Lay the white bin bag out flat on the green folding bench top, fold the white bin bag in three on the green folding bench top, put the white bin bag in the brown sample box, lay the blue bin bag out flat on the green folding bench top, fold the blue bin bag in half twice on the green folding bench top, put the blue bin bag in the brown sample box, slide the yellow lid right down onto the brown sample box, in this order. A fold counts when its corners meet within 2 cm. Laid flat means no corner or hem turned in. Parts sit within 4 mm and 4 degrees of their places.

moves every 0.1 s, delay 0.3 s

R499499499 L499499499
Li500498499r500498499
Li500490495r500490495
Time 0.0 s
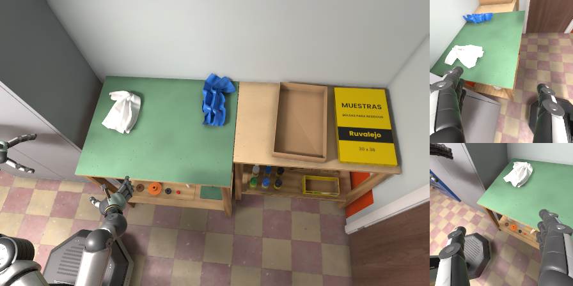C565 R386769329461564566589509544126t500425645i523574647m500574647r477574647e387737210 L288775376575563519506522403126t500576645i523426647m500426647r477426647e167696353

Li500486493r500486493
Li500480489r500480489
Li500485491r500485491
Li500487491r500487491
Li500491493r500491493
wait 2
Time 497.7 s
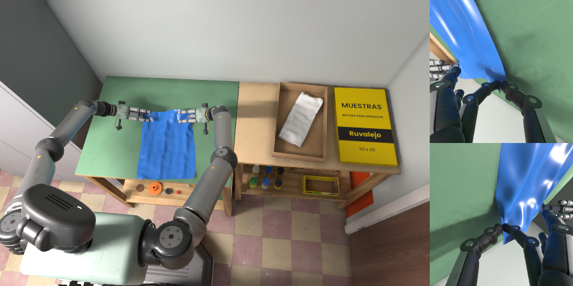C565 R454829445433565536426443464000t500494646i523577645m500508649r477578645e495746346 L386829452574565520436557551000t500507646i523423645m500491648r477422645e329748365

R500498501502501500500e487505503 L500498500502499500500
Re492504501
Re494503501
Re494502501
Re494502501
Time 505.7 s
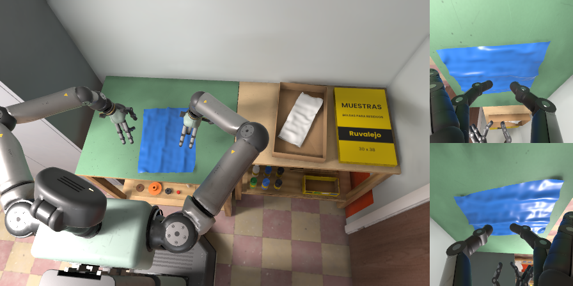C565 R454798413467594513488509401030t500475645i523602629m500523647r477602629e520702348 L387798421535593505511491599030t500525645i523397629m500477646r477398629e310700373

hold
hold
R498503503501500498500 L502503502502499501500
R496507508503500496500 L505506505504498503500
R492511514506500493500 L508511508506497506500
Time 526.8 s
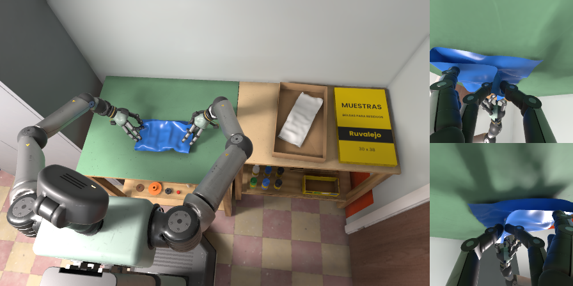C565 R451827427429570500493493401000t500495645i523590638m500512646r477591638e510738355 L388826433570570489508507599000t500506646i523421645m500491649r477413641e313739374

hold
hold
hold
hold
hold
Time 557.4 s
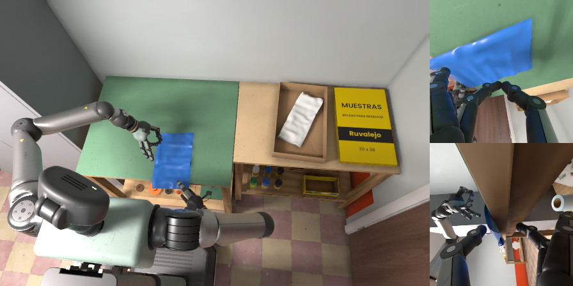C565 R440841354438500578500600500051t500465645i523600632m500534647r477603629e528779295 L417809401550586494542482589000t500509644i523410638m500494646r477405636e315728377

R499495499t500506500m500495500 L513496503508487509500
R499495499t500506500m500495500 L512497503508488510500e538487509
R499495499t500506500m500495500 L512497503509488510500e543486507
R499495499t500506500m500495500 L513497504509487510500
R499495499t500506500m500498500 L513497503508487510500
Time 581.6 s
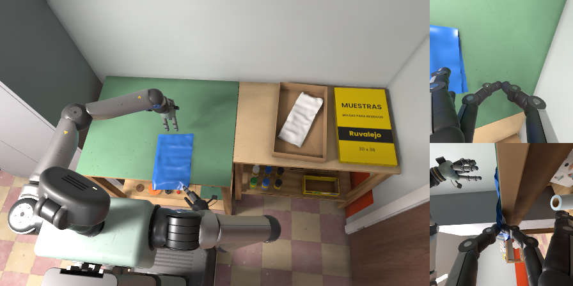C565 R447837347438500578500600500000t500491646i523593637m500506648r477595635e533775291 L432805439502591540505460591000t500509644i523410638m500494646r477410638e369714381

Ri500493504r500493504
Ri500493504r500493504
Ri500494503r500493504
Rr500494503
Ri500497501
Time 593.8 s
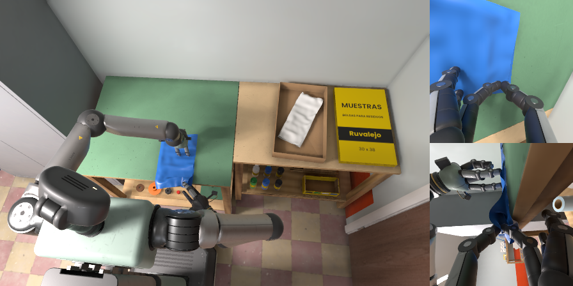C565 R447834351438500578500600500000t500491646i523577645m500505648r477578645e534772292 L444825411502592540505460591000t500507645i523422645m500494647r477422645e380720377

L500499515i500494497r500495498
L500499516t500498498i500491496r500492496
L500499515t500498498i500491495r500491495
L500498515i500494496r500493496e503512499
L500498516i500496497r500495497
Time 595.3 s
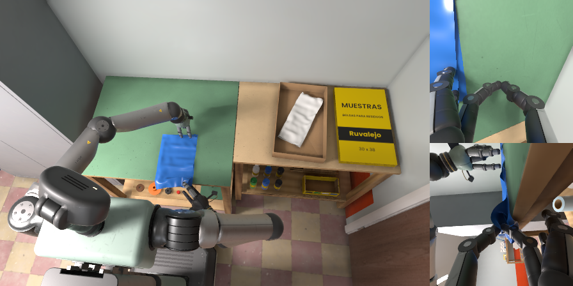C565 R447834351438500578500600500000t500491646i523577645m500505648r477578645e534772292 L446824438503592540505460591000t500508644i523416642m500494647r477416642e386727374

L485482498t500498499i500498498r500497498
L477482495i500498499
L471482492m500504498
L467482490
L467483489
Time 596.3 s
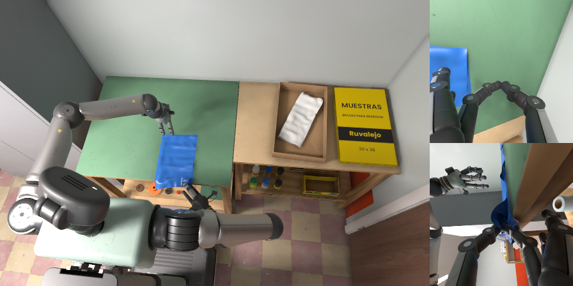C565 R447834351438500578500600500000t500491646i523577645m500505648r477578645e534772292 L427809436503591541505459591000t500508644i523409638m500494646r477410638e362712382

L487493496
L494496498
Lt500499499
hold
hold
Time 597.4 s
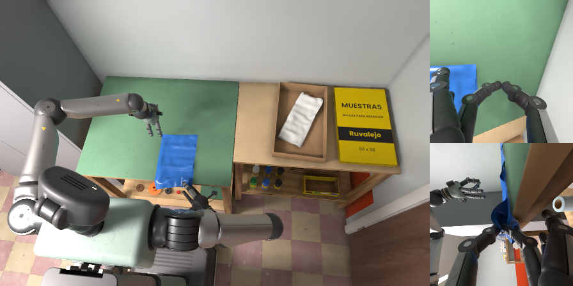C565 R447834351438500578500600500000t500491646i523577645m500505648r477578645e534772292 L415802431502592540509460591002t500511644i523408637m500492646r477408637e349706382

L506498488499516509500i500496496m500497499
L507498488499516509500i500498498
L507498487498516510500
L506498488498516510500
L506498488499516509500t500499500m500501500
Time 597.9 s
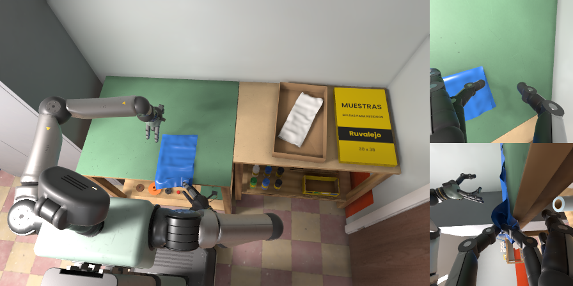C565 R447834351438500578500600500000t500491646i523577645m500505648r477578645e534772292 L418802426498592538539465585057t500538645i523399630m500463647r477398629e355703381

L506499488499516509500
L506499488499516509500
L507498488499516509500
L507498488499515509500
L506498487499516509500
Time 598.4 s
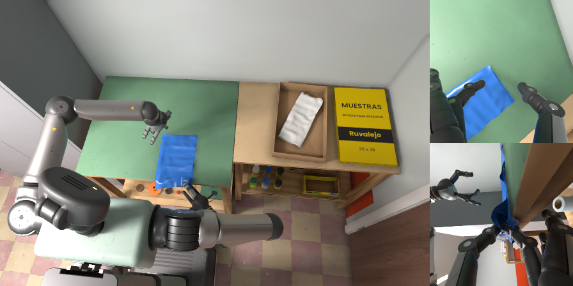C565 R447834351438500578500600500000t500491646i523577645m500505648r477578645e534772292 L422801420493593537569478569057t500538645i523398629m500463647r477398629e364700380

L506498487499516509500
L507498488499516509500
L507499488498516509500
R499499499499500500500 L507500486498516508500
R499499499498500500500 L508502485498517506500
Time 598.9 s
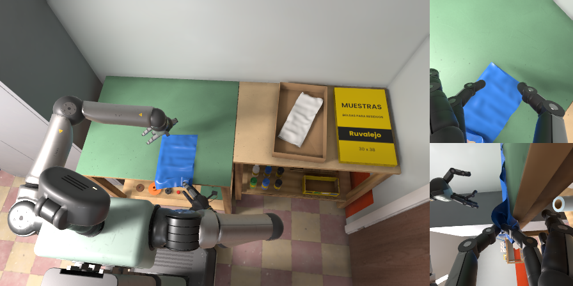C565 R447834351438500578500600500000t500491646i523577645m500505648r477578645e534772292 L426801414489592537588491547057t500538645i523398629m500464647r477398629e372697377

R499498499497500500500 L509504485498518504500
R499498499496500500500 L509506484498518502500
R499498499496500500500 L510507483497518501500
R498498499496500501500 L510507483497518502500
R499498499496500501500 L510506483497518502500
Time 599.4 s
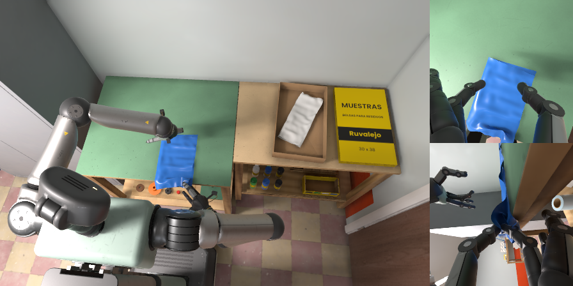C565 R447833351438502578500600497000t500491646i523577645m500505648r477578645e535771292 L432802406489592538599507514057t500538645i523398629m500464647r477398629e378696374

R499498499496500500500 L511506483497518501500
R499498499496500500500 L511507483497518501500
R498497499496500501500 L510507483497518502500e502507501
R499498499496500500500 L510506484497518502500e499510503
R499498500496500500500 L510507484497518502500
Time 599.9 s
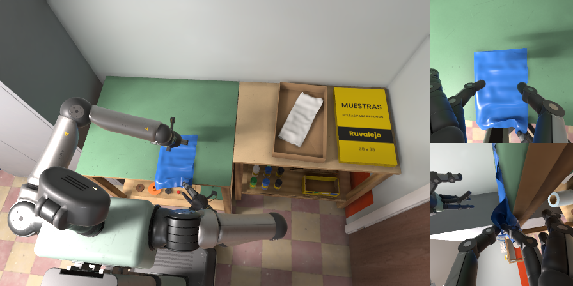C565 R447833351438508578499599489000t500491646i523577645m500505648r477578645e537768292 L438806397498594535597510479057t500538645i523398629m500464647r477398629e379696374

R499497500496500501500 L510508483497518502500
R499496499496500501500 L511509482498517502500
R499495499497500500500 L511511482499515502500e508513500
R499493500497500500500 L511516480500512503500e510524501
R498491500 L511521479502510503500e513532500
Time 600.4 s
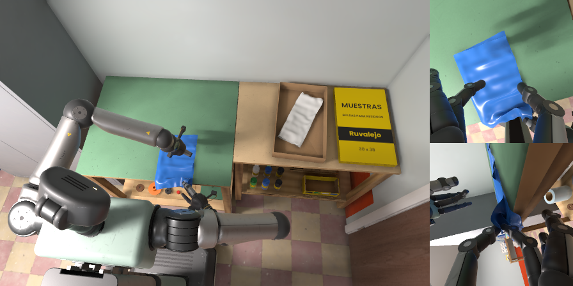C565 R447832351438513577498598481000t500491646i523577645m500505648r477578645e539765292 L445810389506596528584511446057t500538645i523398629m500464647r477398629e380699374

R498490500499499500500 L511522480504508503500e515537498
R498491500 L509522480504506503500e518531494
R498493500 L506519485503503502500e515522493
R499496499 L502515489502502501500e508518496
R499497500 L500510493e502516500
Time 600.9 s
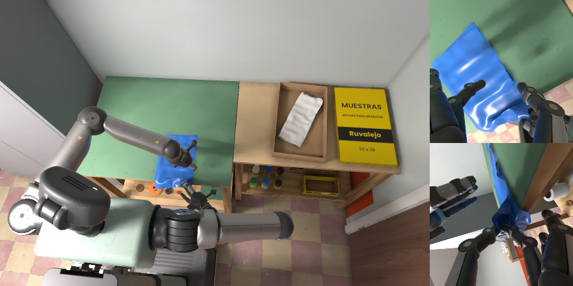C565 R447828351437517576497597476000t500491646i523577645m500505648r477578645e542761291 L452820378506596528568516429057t500538645i523398629m500464647r477398629e387712374

L498506497e499513500
L498502499e498508501
Le500502500
hold
hold
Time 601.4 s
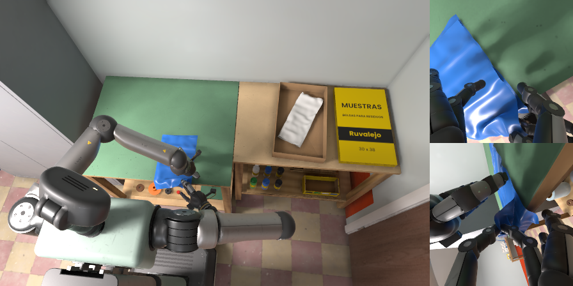C565 R446826352437517576497597476000t500491646i523577645m500505648r477578645e542759291 L454828373505595531565520427057t500538645i523398629m500464647r477398629e391722372

hold
hold
R499499498 L499500499
R498497495 L499500497
R497494491 L498500495
R497493489501500500500 L498501494
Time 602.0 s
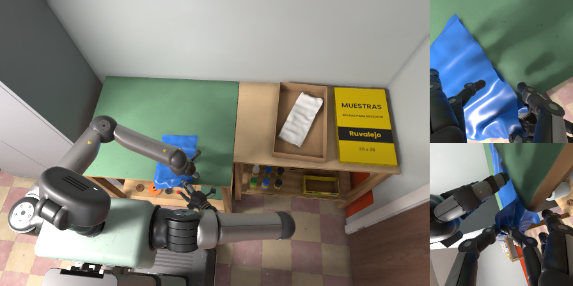C565 R446826352437517576497597476000t500491646i523577645m500505648r477578645e542759291 L453828373506595531565520427057t500538645i523398629m500464647r477398629e390722372

R497494489502500500500 L498501494
R496494489502500500500 L498501494
R496493490502500500500 L498501494
Re500499502 L498500496
R499498498
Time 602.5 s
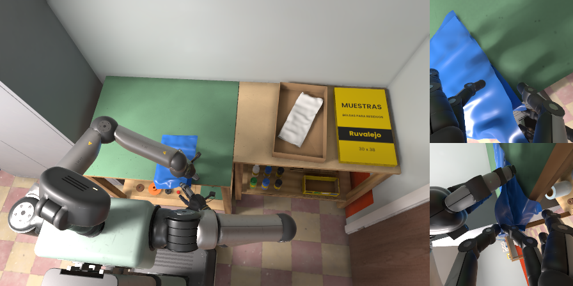C565 R446824347437515576497598478000t500491646i523577645m500505648r477578645e543759289 L453829371506595531565520427057t500538645i523398629m500464647r477398629e391723372

hold
hold
L499499499
hold
hold
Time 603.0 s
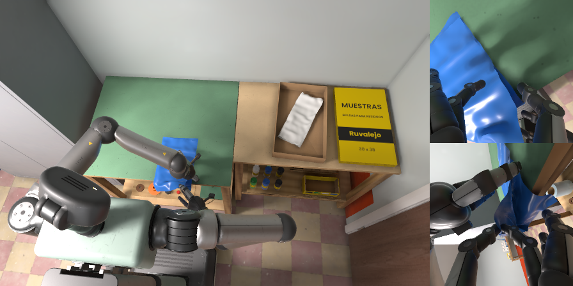C565 R445822345437514576497598479000t500491646i523577645m500505648r477578645e543759289 L453829370505595531565520427057t500538645i523398629m500464647r477398629e391723372

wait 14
L498500498
R499499498 L497501496
L495502493
R499499498 L493502492
R499498498 L490502493
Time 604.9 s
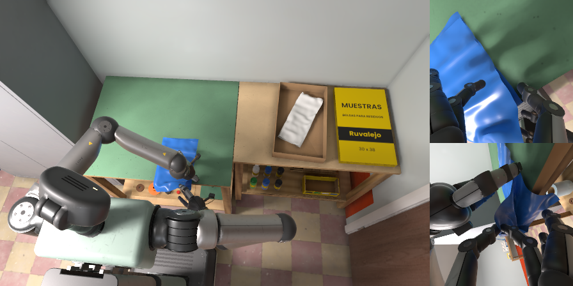C565 R445822345437514576497598479000t500491646i523577645m500505648r477578645e543759289 L453829369505595531565520427057t500538645i523398629m500464647r477398629e391723372

L488502495
R499499499 L487501498
L486499502
R500500499 L486499504
R500501499 L487499505
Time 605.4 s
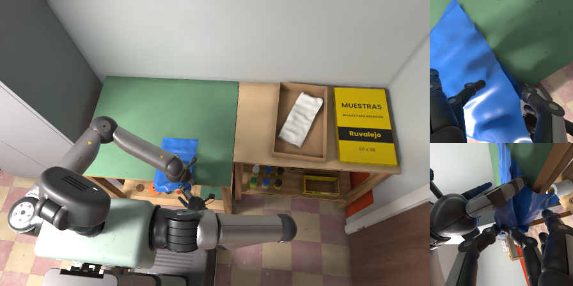C565 R445822345437514576497598479000t500491646i523577645m500505648r477578645e543758289 L448831366505595531565520427057t500538645i523398629m500464647r477398629e390724373

R500503499501500499500 L491499509
R499505499 L495499512
R500507499502500500500 L498499515
R501507499502500500500 L500499516
R501508499502500500500 L501499518
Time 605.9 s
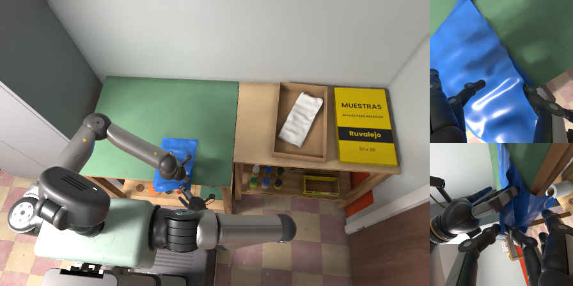C565 R445823345437514577498598480000t500491646i523577645m500505648r477578645e543759289 L442831370506595531565520427057t500538645i523398629m500464647r477398629e384723375

R500508499502501499500 L502499518
R499508498503501499500 L502499519
R500508498503500500500 L502498519
R500508498503500500500 L502498519
R500508498503500499500 L502499518
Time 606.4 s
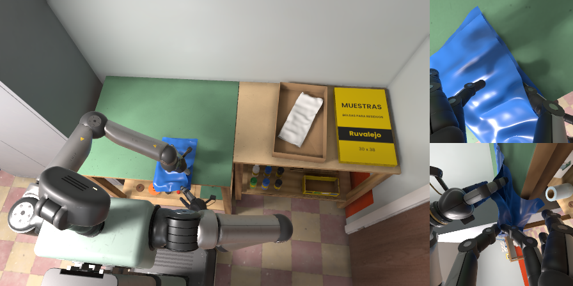C565 R446827344438512577498599484000t500491646i523577645m500505648r477578645e541763289 L443831380505595531565520427057t500538645i523398629m500464647r477398629e381722377

R500507498 L502499519
R500505499501500500500 L503499519
L503499518
R499501499 L502499518
R499500499501500499500 L502499518
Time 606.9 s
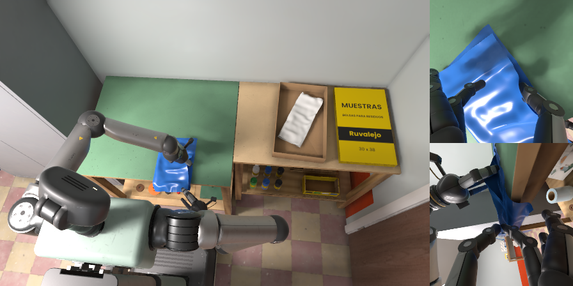C565 R446832344437508578499599488000t500491646i523577645m500505648r477578645e538767289 L444831391505595531565520427057t500538645i523398629m500464647r477398629e380722377

L502499519
R499499499500500500500 L502499519
L502499519
L503499517
L502499514
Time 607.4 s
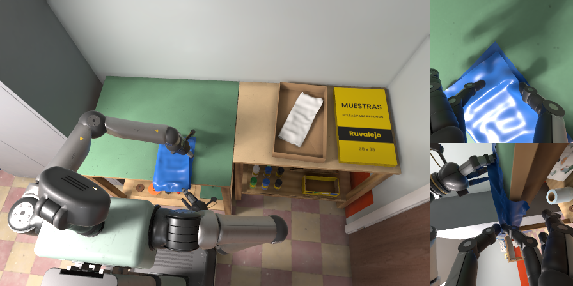C565 R447833344438508578499599490000t500491646i523577645m500505648r477578645e537768289 L446831402506595531565520427057t500538645i523398629m500464647r477398629e380722377

L501499511
L500499506
hold
hold
hold
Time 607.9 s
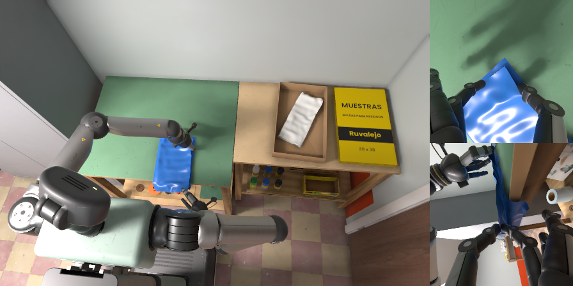C565 R447833344438508578499599489000t500491646i523577645m500505648r477578645e537768289 L448831410506595531565520427057t500538645i523398629m500464647r477398629e382723376

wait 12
L499499501
R499499500 L500499503
R499500501501500500500 L501499506
L501498509
R500500500 L502498512
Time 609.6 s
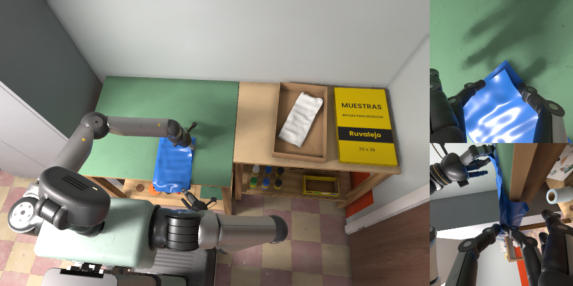C565 R447832344438508578499599489000t500491646i523577645m500505648r477578645e537768289 L448831411506595531565520427057t500538645i523398629m500464647r477398629e382723376

R500499501501500500500 L503499513
L503499512
R498500500 L502499511
L503499511
L503499511
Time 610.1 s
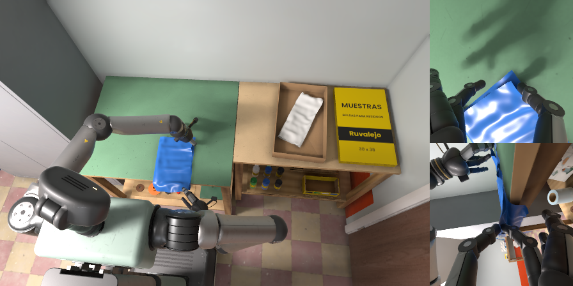C565 R447833345438506578499600491000t500491646i523577645m500505648r477578645e537769290 L449831417506595531565520427057t500538645i523398629m500464647r477398629e384724375

L503499512
L505499511
L506498510
L506496509
L505493509500500499500
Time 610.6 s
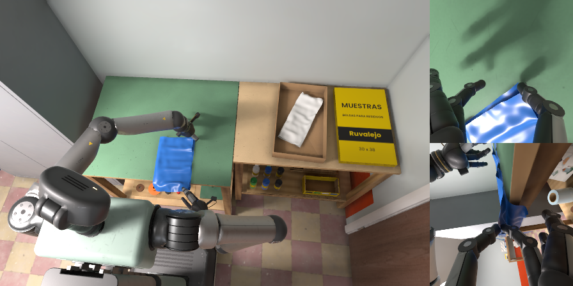C565 R447833345438506578499600491000t500491646i523577645m500505648r477578645e537769290 L452831424506595531565520427057t500538645i523398629m500464647r477398629e388726373

L503490508500500498500
L498484509500501495500
L493479509500502492500
L490476508499502490500
L490477506499502490500
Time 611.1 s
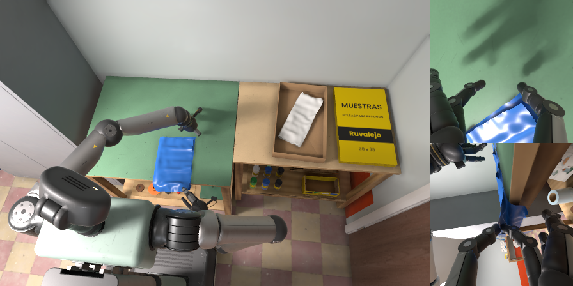C565 R447833345438506578499600491000t500491646i523577645m500505648r477578645e537769290 L455828429508595530565518426057t500538645i523398629m500464647r477398629e392727371

L492482504499502493500
L495488501499501495500
hold
hold
hold
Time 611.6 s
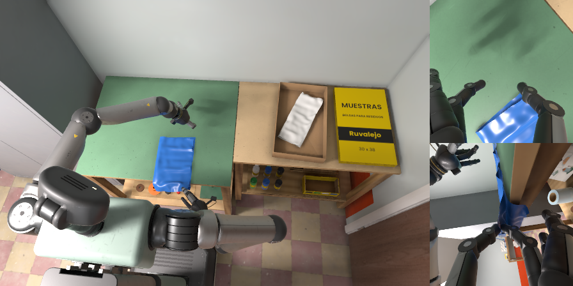C565 R446833345438506578499600491000t500491646i523577645m500505648r477578645e537769290 L451817433523593529565507424057t500538645i523398629m500464647r477398629e375719379

hold
hold
L498499499
L497499499
hold
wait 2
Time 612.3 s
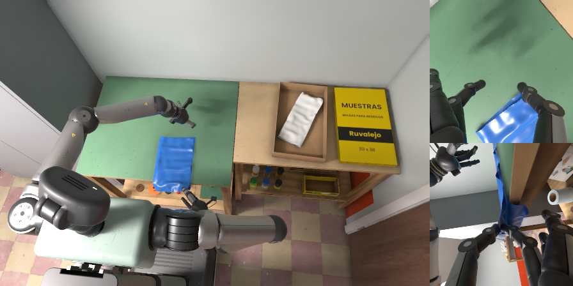C565 R447833345438506578499600491000t500491646i523577645m500505648r477578645e537769290 L451816433525593528565506424057t500538645i523398629m500464647r477398629e373718380

hold
L499498500500498500500
R500499500 L498498500499495499500
R500499500501500499500 L497496499498491498500
R499499501 L496495499498488497500
L496494500497485496500
R499500501 L497493500497483496500
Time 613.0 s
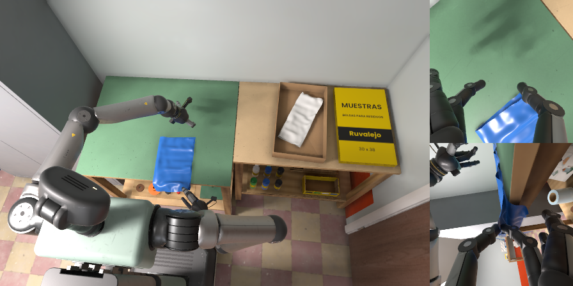C565 R447833345438506578499600491000t500491646i523577645m500505648r477578645e537769290 L450816434524593529568505426057t500538645i523398629m500464647r477398629e373718380

R499500501501500500500 L496493500496482497500
R499499501 L496493500496483496500
R499499501 L496493501497483496500
R499500501501500500500 L496494500497483496500
R499500501 L496494500496482496500
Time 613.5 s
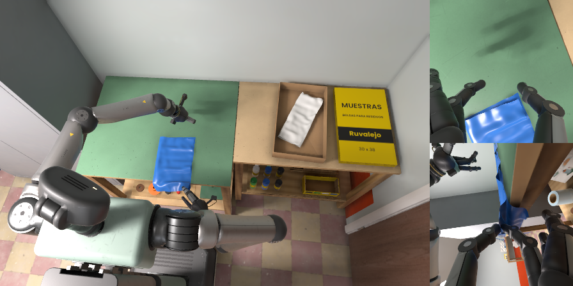C565 R447833346438506578499600492000t500491646i523577645m500505648r477578645e537769290 L449813434521593530586497449057t500538645i523398629m500464647r477398629e372719380

R500499501 L495494500496482497500
R500499502 L496493500496483497500
R500500501501500499500 L496493500497482496500
R499500501 L497493500497482496500
R499499501501500500500 L496494500497483496500
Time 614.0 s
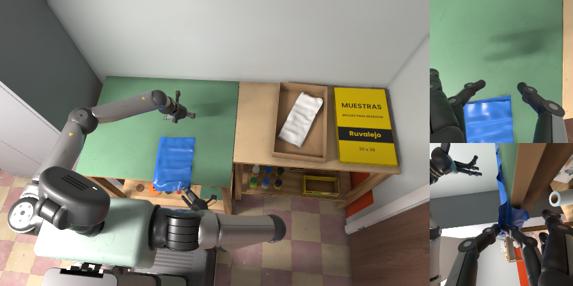C565 R447833346437505578499600493000t500491646i523577645m500505648r477578645e536770290 L447810435518594530597488481057t500538645i523398629m500464647r477398629e372720380

R499499502 L498496500497483495500
L499498499497483495500
R499499502501500500500 L501501498498483495500
R499500502 L503503498499483495500
R499500502501500500500 L503504498500483494500
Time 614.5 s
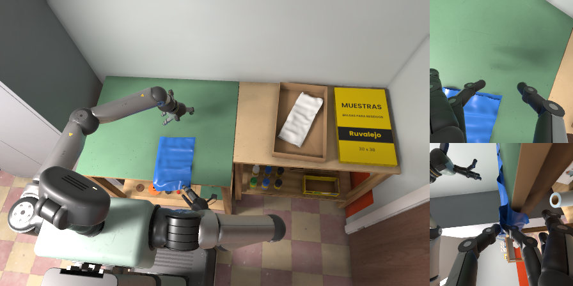C565 R447833348437504578499600495000t500491646i523577645m500505648r477578645e536770291 L446807435515594530597480515057t500538645i523398629m500464647r477398629e372721380

R500500502 L503503498500483494500
R499499501501500499500 L503504498499482494500
R499499501 L504504498499482494500
R499500502501500500500 L504505497499483494500
R499500502 L503505498500483494500
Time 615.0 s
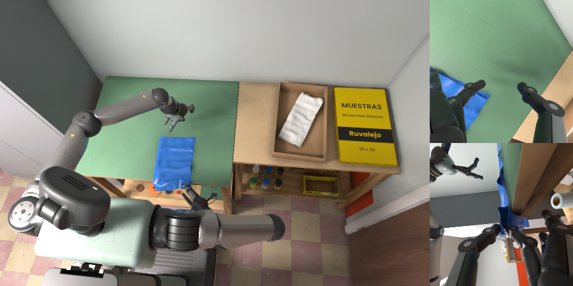C565 R447833349437503578499600496000t500491646i523577645m500505648r477578645e535771291 L448809435514593533584471546057t500538645i523398629m500464647r477398629e373725379

R499499502501500500500 L503504498500483494500
R500499502 L503504497499483494500
R500500502501500500500 L504504498499483494500
R499500502 L504504498499483494500
R499500502501500499500 L503505498500483495500
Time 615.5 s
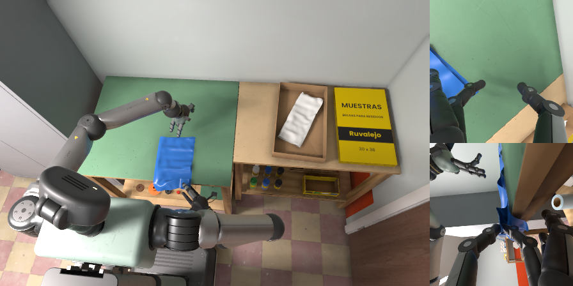C565 R447833350437502578500600498000t500491646i523577645m500505648r477578645e535771292 L450812434513592536560464571057t500538645i523398629m500464647r477398629e376730378

R500499502 L502505498500484495500
R500499502501500500500 L500506497500486496500
R499499502 L497507497500489497500
R499499502 L496509497500491498500
R499499502 L494510497500493499500
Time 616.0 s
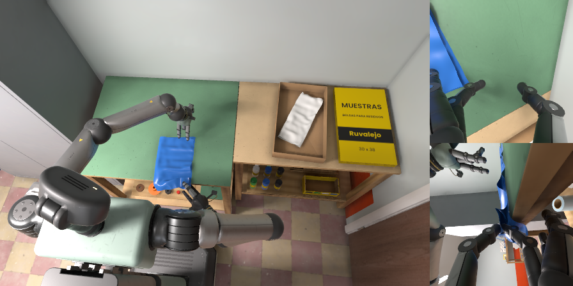C565 R447834352437501578500600499000t500491646i523577645m500505648r477578645e535772292 L453815434510592539530460587057t500538645i523398629m500464647r477398629e380734376

R499500502 L494509497500494500500
L494508497500495500500
R500499500 L496506497500496500500
R500499500 L497504498
R499499500 L498501498500499500500
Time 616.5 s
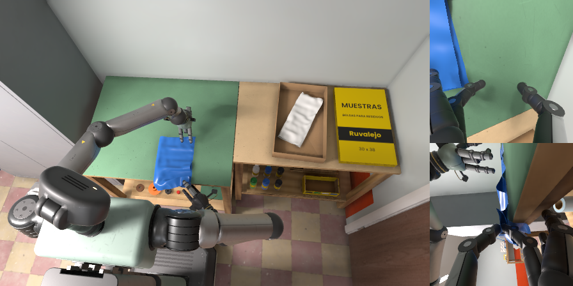C565 R447834354437500578500600500000t500491646i523577645m500505648r477578645e534772293 L451821433506591540513460590057t500538645i523398629m500464647r477398629e380738375

L498499499
hold
hold
hold
hold
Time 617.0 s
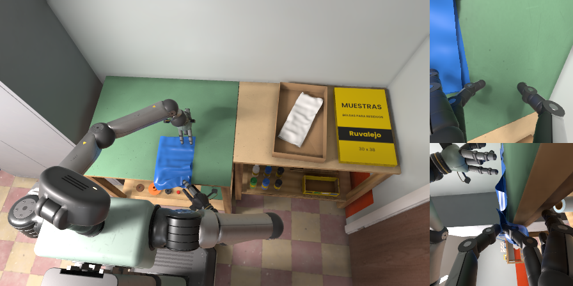C565 R447834354437500578500600500000t500491646i523577645m500505648r477578645e534772293 L450823432504592540510460591057t500538645i523398629m500464647r477398629e381739375

L500498499
hold
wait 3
R499499501495500500500 L498502500
R499499503491500501500e507489505 L499505500
R500499504491500501500 L499506500
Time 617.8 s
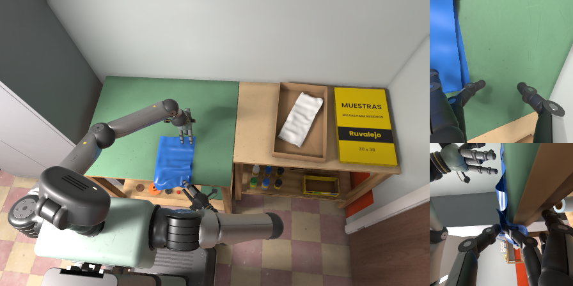C565 R447834354437500578500600500000t500491646i523577645m500505648r477578645e534772293 L450823432504592540510460591057t500538645i523398629m500464647r477398629e381739375

R500499504493500501500 L499506500
R500499504496501500500 L499506500
L499505500
R500500503
hold
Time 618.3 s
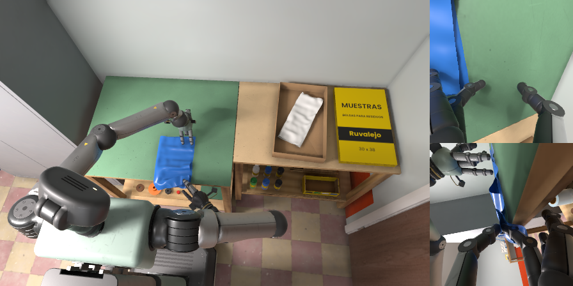C565 R447833355437509577498599486000t500491646i523577645m500504648r477578645e537767294 L450826433504592540510460591057t500538645i523398629m500464647r477398629e382740374

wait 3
L499500500
hold
L499500501
R500500503 L499500503500499500500
L498500504500498500500
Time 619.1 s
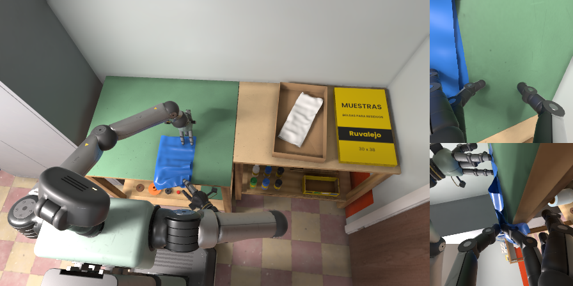C565 R447833355438510577498599486000t500491646i523577645m500504648r477578645e538767294 L450827433504591540510460591057t500538645i523398629m500464647r477398629e383741373

L499499504500498500500
L498499506500498500500
L499499506500498500500
L499499504500498500500
L499499503
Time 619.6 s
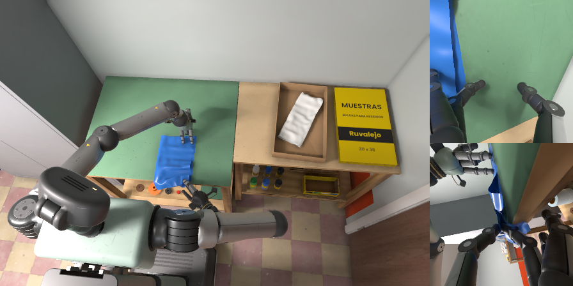C565 R447833355438510577498599485000t500491646i523577645m500504648r477578645e538767294 L450827435503592540508460591057t500538645i523398629m500464647r477398629e385741372

hold
hold
hold
hold
L499495499t500497500m500503500
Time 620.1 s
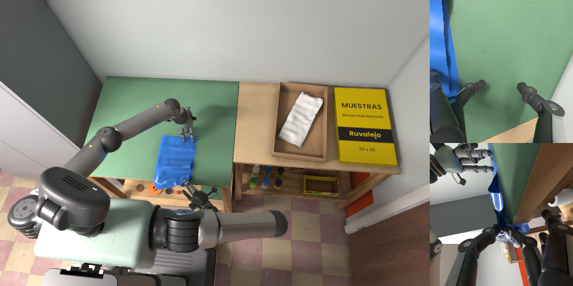C565 R447833355438510577498599485000t500491646i523577645m500504648r477578645e538767294 L450827437502592540506460591057t500538645i523398629m500464647r477398629e388740371

R500500502 L500490498500501500500t500495500m500505500
R500500501 L501483496501504500500m500505500
R500500500 L500479494500506501500t500495500m500504500
L499481491500509503500i500501501m500505499r500501501
R499500499 L500485487500513504500t500499500i500499500m500501500r500499500
L499489486500515505500t500499500m500502500
